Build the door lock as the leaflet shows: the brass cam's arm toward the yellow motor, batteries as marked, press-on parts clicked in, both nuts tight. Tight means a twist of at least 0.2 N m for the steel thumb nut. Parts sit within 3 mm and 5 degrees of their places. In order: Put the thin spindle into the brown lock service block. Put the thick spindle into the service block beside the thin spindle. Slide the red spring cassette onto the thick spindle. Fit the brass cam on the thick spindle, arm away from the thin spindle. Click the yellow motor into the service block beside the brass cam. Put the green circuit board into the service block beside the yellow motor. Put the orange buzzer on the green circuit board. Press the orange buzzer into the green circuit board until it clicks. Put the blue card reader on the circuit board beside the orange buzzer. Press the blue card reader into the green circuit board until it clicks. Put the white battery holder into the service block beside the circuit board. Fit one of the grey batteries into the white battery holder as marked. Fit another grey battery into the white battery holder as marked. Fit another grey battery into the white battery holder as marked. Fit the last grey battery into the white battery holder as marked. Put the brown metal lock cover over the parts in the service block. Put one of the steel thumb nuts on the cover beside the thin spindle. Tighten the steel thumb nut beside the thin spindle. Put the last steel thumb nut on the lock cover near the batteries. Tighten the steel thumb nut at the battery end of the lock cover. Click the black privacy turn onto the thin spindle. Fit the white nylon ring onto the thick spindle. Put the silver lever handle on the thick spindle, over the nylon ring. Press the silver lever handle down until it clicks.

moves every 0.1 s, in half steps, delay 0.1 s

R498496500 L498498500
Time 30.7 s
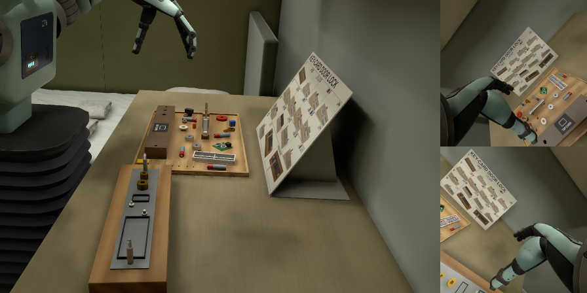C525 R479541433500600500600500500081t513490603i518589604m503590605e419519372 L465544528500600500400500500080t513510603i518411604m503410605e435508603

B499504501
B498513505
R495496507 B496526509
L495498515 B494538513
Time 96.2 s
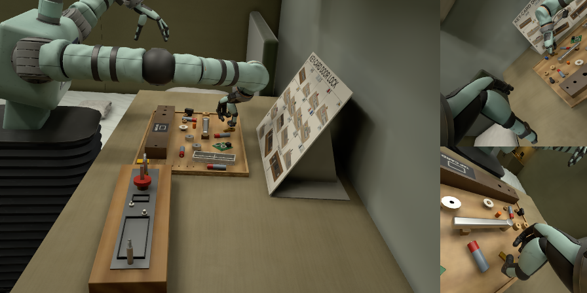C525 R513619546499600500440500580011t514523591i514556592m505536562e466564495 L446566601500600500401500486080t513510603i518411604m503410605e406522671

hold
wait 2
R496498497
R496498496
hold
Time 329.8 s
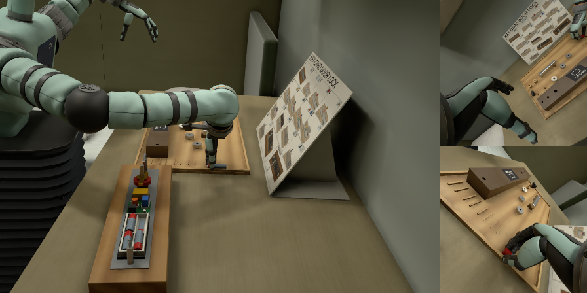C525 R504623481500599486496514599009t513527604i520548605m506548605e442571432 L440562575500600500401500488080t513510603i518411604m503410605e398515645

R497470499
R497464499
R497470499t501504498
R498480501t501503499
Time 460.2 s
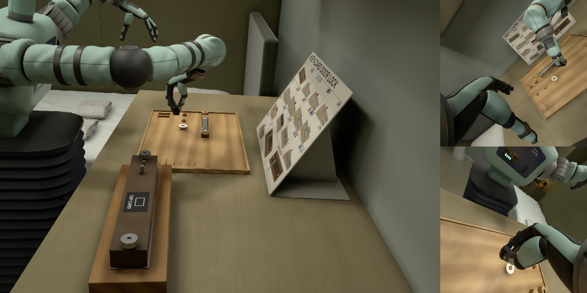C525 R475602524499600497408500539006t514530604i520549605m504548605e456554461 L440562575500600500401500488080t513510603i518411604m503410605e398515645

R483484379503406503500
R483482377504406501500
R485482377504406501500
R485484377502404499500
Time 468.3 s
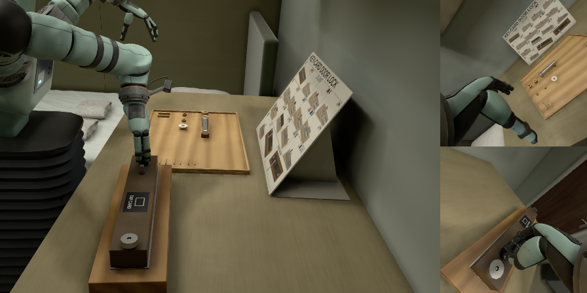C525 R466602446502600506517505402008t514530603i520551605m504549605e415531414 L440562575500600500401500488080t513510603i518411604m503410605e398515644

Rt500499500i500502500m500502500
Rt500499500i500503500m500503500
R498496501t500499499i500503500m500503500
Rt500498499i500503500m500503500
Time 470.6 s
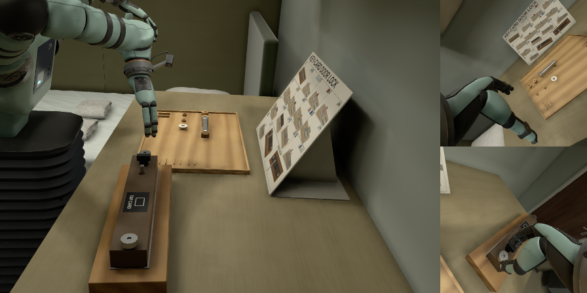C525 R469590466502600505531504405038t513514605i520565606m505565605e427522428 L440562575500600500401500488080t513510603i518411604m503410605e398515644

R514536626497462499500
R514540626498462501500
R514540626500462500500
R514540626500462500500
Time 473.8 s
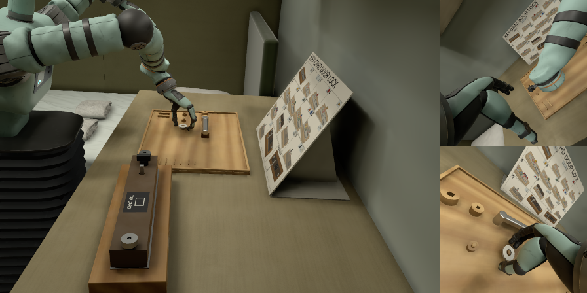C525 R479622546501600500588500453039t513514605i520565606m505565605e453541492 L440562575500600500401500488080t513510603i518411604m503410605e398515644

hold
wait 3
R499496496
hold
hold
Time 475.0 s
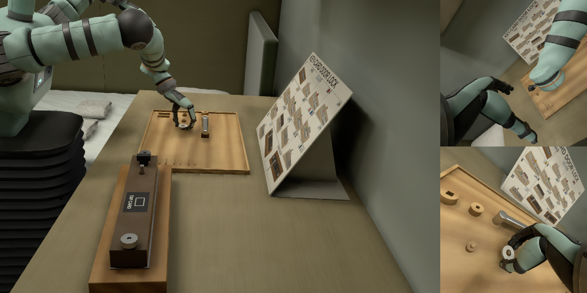C525 R479622546500600500588500453028t513519605i520559606m505560605e453541492 L440562575500600500401500488080t513510603i518411604m503410605e398515644

Rt500505500i500494500m500495500
Rt500505500i500494500m500495500
Rt500500499i500499499m500495500
Rm500495500
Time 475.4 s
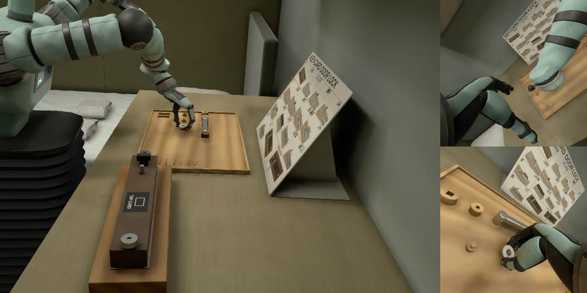C525 R479622546500600500588500453022t513521605i520556606m505555605e453541492 L440562575500600500401500488080t513510603i518411604m503410605e398515644

Rt500506499i500495499m500500499
Rt501513498i499493499m500499499
Rt501514498i499493499m500498499
Ri499492498m500496499
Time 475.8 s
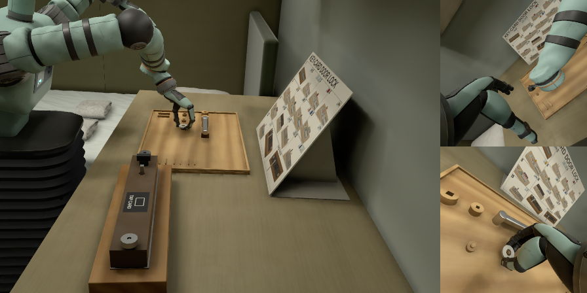C525 R479622546500600500588500453020t512523605i520556606m505555605e453541492 L440562575500600500401500488080t513510603i518411604m503410605e398515644

Rt502511497m500496498
Rt502511497
Rt502512497i498491498
hold
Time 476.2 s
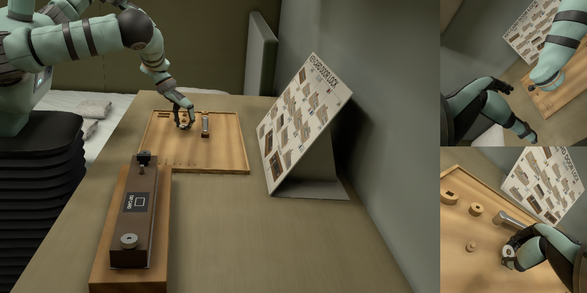C525 R479622546500600500588500453019t512523605i521555606m505554605e453541492 L440562575500600500401500488080t513510603i518411604m503410605e398515644

hold
Rt503512497i499492498
Rm500496499
hold
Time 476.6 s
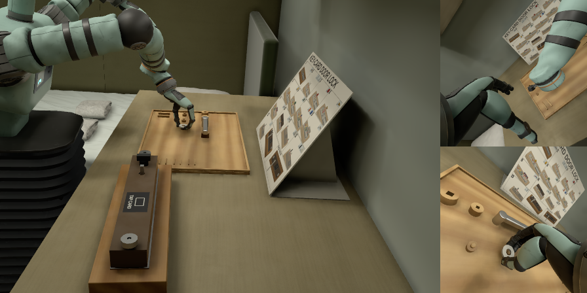C525 R479622546500600500588500453020t513523605i521555606m506554605e453541492 L440562575500600500401500488080t513510603i518411604m503410605e398515644

hold
Rt501513497
Ri498493498
hold
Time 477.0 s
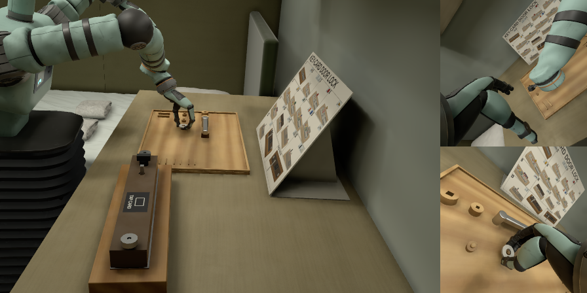C525 R479622546500600500588500453019t512523605i521555606m506554605e453541492 L440562575500600500401500488080t513510603i518411604m503410605e398515644

hold
hold
R497484497
R497468497
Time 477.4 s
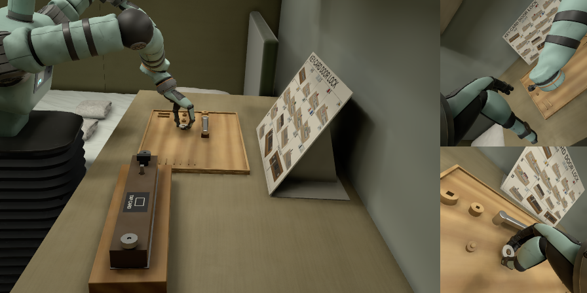C525 R479621546500600500588500453019t512523605i520556606m506554605e453541492 L440562575500600500401500488080t513510603i518411604m503410605e398515644

R497464499e499490492
R499470498e499492492
R499482498
hold
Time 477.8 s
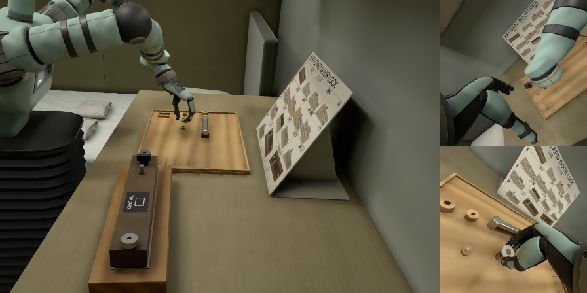C525 R479615546500600500588500453019t512523605i520556606m506554605e452537490 L440562575500600500401500488080t513510603i518411604m503410605e398515644

R499496498
R499496498
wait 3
R496490476500504500500
R491480448500512500500
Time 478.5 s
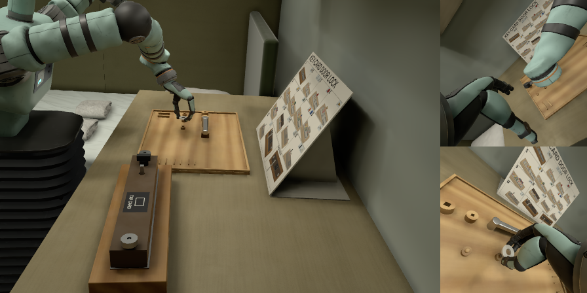C525 R479615545500600500588500453019t512523605i520556606m506554605e452537489 L440562575500600500401500488080t513510603i518411604m503410605e398515644

R488470418500522500500
R486462395500532500500
R486460382499544498500
R485460377497552499500
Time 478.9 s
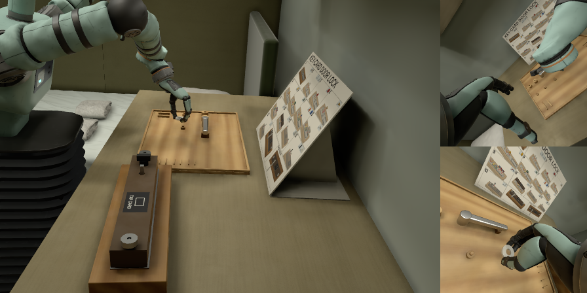C525 R477609526501600501578500437019t512523605i520556606m506554605e451529473 L440562575500600500401500488080t513510603i518411604m503410605e398515645

R484460375497556499500
R484462375497558499500e476484415
R484462375497558499500
R482462375498560501500
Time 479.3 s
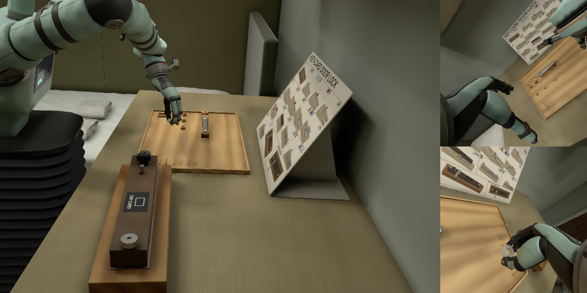C525 R474601499503600500545498411019t512523605i520556606m506554605e445524454 L440562575500600500401500488080t513510603i518411604m503410605e398515645

R482460375497560499500
R482460375499558498500
R484462375499558498500
R484466375497558499500
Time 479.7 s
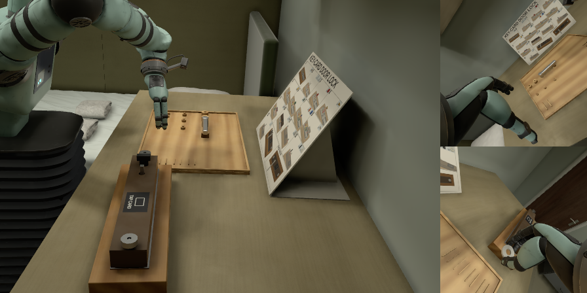C525 R471593472503600499503499400019t512523605i520556606m506554605e432521435 L440562575500600500401500488080t513510603i518411604m503410605e398515645

R485486377497552499500
R485510383497544499500
R487532403497534499500
R491544427497522499500
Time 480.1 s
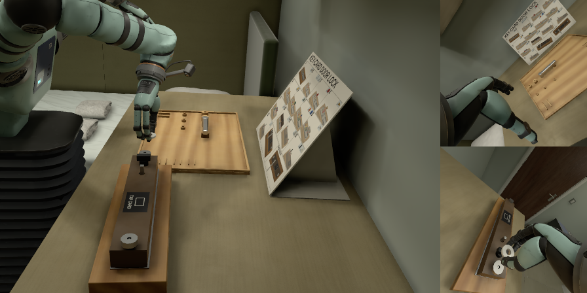C525 R468592446504600498467499406019t512523605i520556606m506554605e422525422 L440562575500600500401500488080t513510603i518411604m503410605e398515645

R492536450498514501500
R494522470
R496508487499502498500
R495500497499502498500
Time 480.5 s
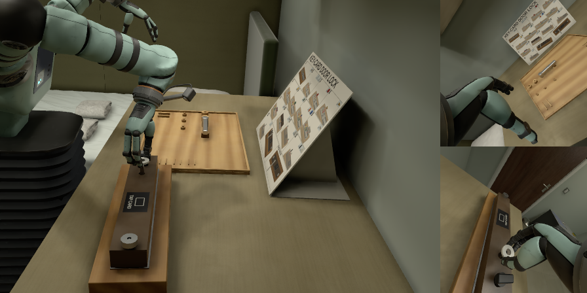C525 R467600436503600497458499409019t512523605i520556606m506554605e420529418 L440562575500600500401500488080t513510603i518411604m503410605e398515645

R496496501
hold
hold
hold
R499496503
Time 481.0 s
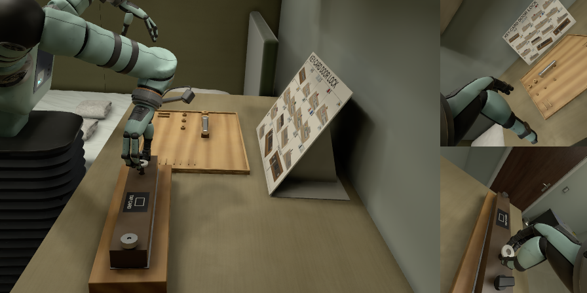C525 R467600436504600497458499409019t512523605i520556606m506554605e420529418 L440562575500600500401500488080t513510603i518411604m503410605e398515644

hold
hold
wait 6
R497498503500498500500
hold
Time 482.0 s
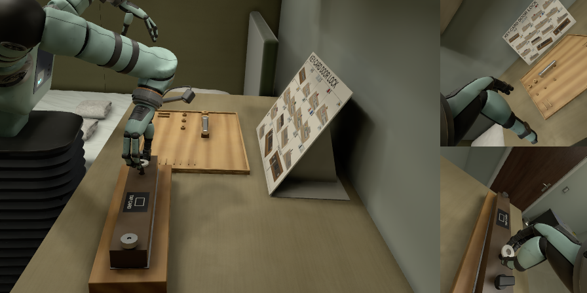C525 R467600436504600497458499409019t512523605i520556606m506554605e420529418 L440562575500600500401500488080t513510603i518411604m503410605e398515644

R499498503
R498500501
R498500501
R496502501
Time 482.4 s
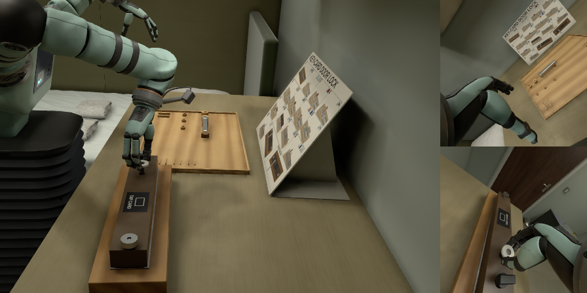C525 R467601436504600497459499409019t512523605i520556606m506554605e421529419 L440562575500600500401500488080t513510603i518411604m503410605e398515644

R496502501
R498502501
hold
R498498501
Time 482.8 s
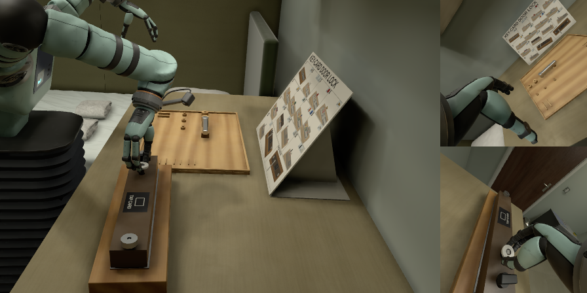C525 R467602436504600497459499409019t512523605i520556606m506554605e421529419 L440562575500600500401500488080t513510603i518411604m503410605e398515644

hold
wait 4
R498504501497500499500
R496512499
R496510499
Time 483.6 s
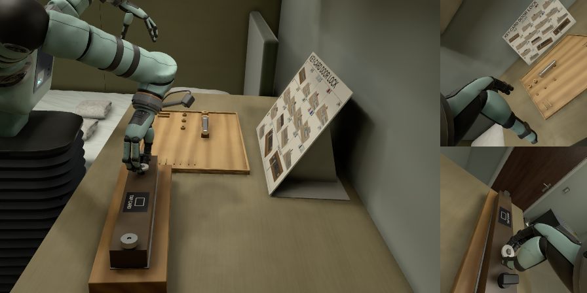C525 R467603436504600496459498409019t512523605i520556606m506554605e422530419 L440562575500600500401500488080t513510603i518411604m503410605e398515644

R498506501
R498502501
hold
R498500501t502511498
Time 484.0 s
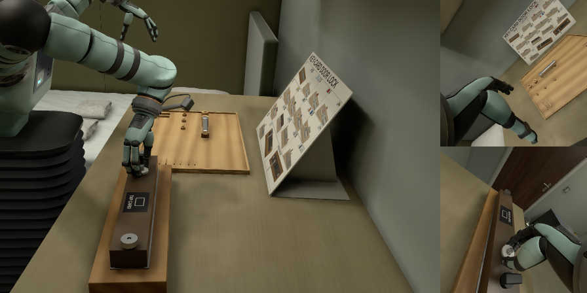C525 R466604436504600496459498409019t513523605i520556606m506554605e422530419 L440562575500600500401500488080t513510603i518411604m503410605e398515644

hold
hold
Ri499493498
hold
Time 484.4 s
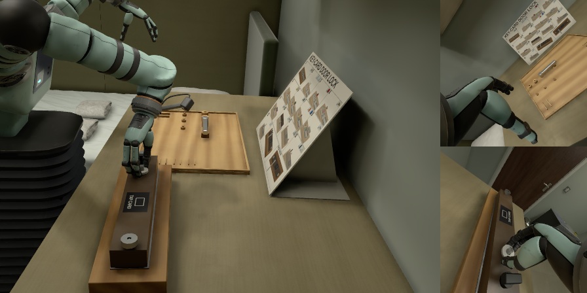C525 R466604436504600496459498409019t513523605i520556606m506554605e422530419 L440562575500600500401500488080t513510603i518411604m503410605e398515644

Rt501508498
hold
hold
Rt501504499i499496499m500498499
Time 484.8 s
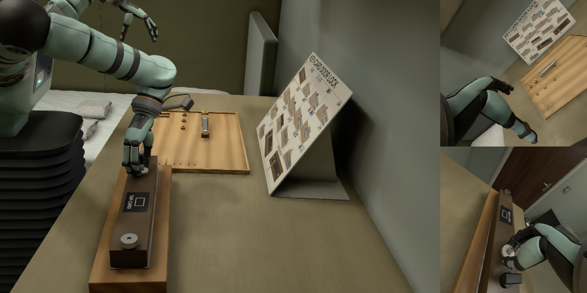C525 R466604436504600496459498409020t513523605i521556606m506555605e422530419 L440562575500600500401500488080t513510603i518411604m503410605e398515644

Rt500501500i500501500m500500501
Rt500499500m500501500
Rt500498500i500501500m500501500
Rt500497500i500502500m500502500
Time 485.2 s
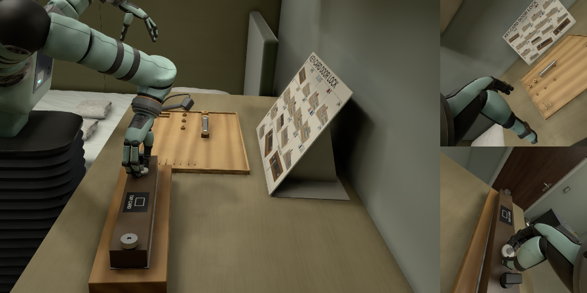C525 R467604436504600496458498409022t513523605i521558606m506556605e422530419 L440562575500600500401500488080t513510603i518411604m503410605e398515644

Rt500496500i500503499m500503499
Rt500490500i499507499m500509499
Rt500489500i499505500
Rt500490500i500502500m500504501
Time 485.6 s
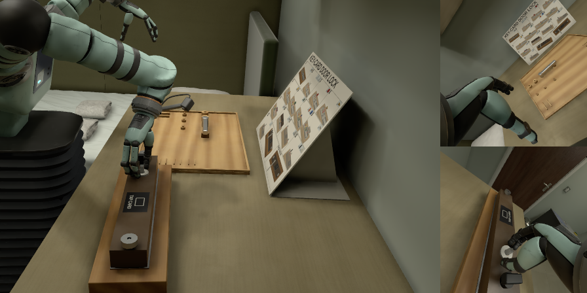C525 R467605436504600496458498409034t513517604i520564606m506564605e422530419 L440562575500600500401500488080t513510603i518411604m503410605e398515644

Rt500493500m500500501
R498490501
R499476503t500494500i500499500
R499468503
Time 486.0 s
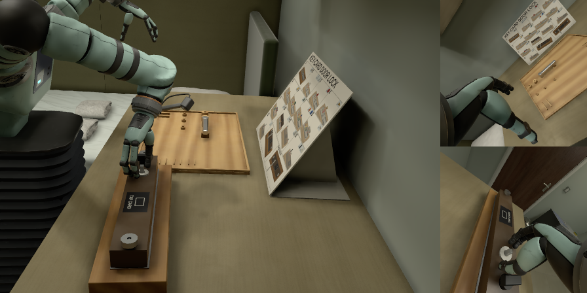C525 R467603436504600496459498409039t513512604i520563606m506564605e421530419 L441562574500600500401500488080t513510603i518411604m503410605e398515644

R496472501t499500500
R496482501t500504500
R498490501
hold
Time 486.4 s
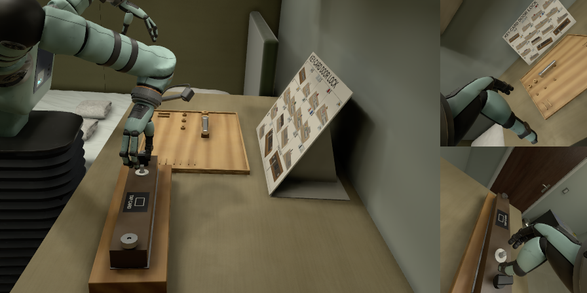C525 R467599436504600496459498409037t513514604i520563606m506564606e420528418 L440562575500600500401500488080t513510603i518411604m503410605e398515644

Rt500502500
hold
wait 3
R498474501t500502500i499498500m500498500
R497452505500498500500t500501500i500499500
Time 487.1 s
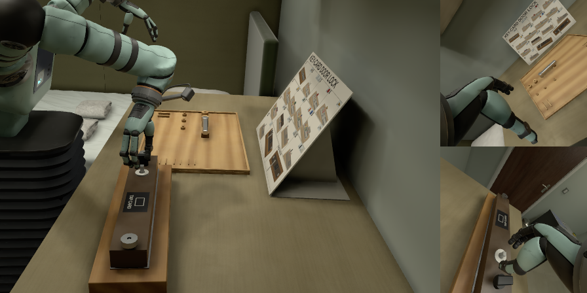C525 R467598436504600496459498409035t513515604i520563606m506564606e419528418 L440562575500600500401500488080t513510603i518411604m503410605e398515644

R501456523500488500500m500499500
R509472546500478500500
R519490578499464503500
R526506603499450504500
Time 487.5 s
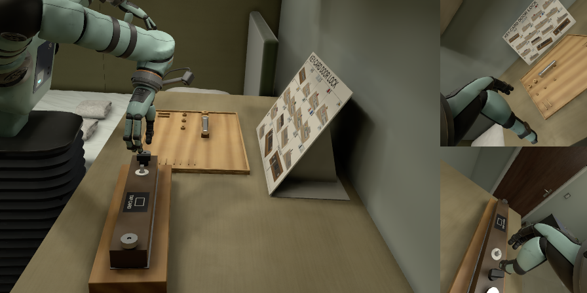C525 R468591443504600496470498405033t513516604i520562606m506562605e423524423 L440562575500600500401500488080t513510603i518411604m503410605e398515644

R529514619499442503500
R529516625499438503500
R527514626501436504500
R527514628503436503500
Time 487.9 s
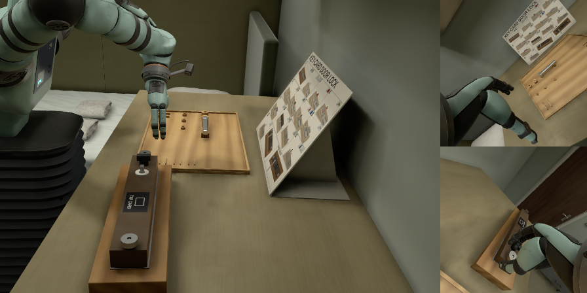C525 R475594470503600496515495401033t513516604i520562606m506562605e436522439 L441562575500600500401500488080t513510603i518411604m503410605e398515644

R529516625503438501500
R531516625503438501500
R531516627503436501500
R531514627503436501500
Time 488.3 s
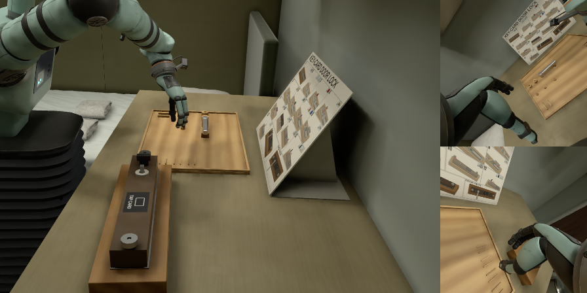C525 R482598497502600497558497419033t513516604i520562606m506562605e445523457 L440562575500600500401500488080t513510603i518411604m503410605e398515644

R529516625503438501500
R529516625503438501500
R531514627503436501500
R531514625504436501500
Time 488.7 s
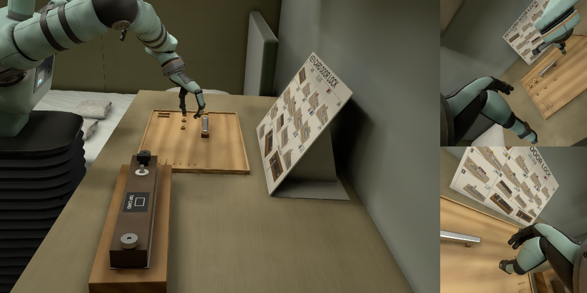C525 R489603525500600498589499454033t513516604i520562606m506562605e451529473 L440562575500600500401500488080t513510603i518411604m503410605e398515644

R529514613504442501500
R524512599504448499500
R519514576504460499500
R513520551504472499500
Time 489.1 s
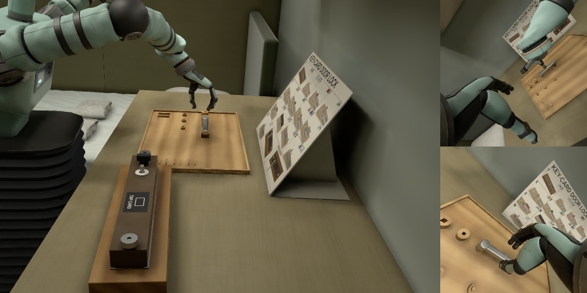C525 R495606549500600499600500494033t513516604i520562606m506562605e453536484 L440562575500600500401500488080t513510603i518411604m503410605e398515644

R506524525
R503526508502496499500
R499516498
hold
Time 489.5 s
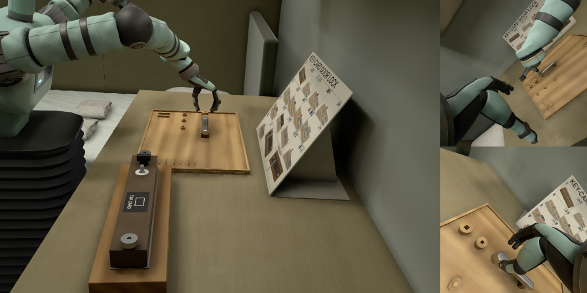C525 R496612555500600499600500503033t513516604i520562606m506562605e454541486 L440562575500600500401500488080t513510603i518411604m503410605e398515644

hold
hold
hold
hold
R499496496e503510497
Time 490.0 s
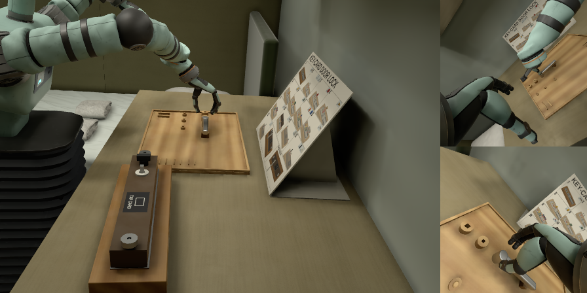C525 R496612555500600500600500503033t513516604i520562606m506562605e454541486 L440562575500600500401500488080t513510603i518411604m503410605e398515644

hold
R499498496
hold
hold
hold
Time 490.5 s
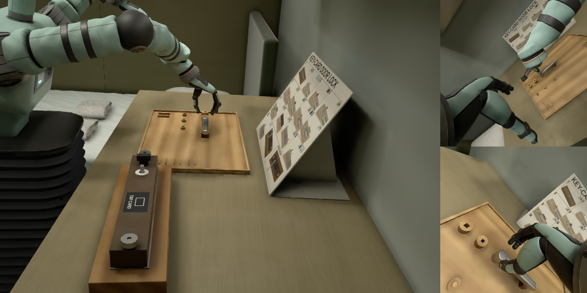C525 R496612554500600500600500503033t513516604i520562606m506562605e454541485 L440562575500600500401500488080t513510603i518411604m503410605e398515644

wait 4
R499506498
R499516498
R497522499
R497522499500498500500
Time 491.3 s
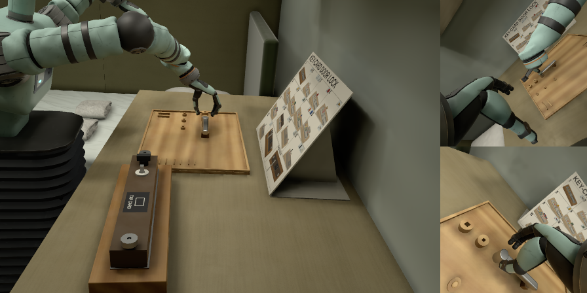C525 R497615554500600500600500503033t513516604i520562606m506562605e455544486 L440562575500600500401500488080t513510603i518411604m503410605e398515644

R497516499
R497510499
hold
hold
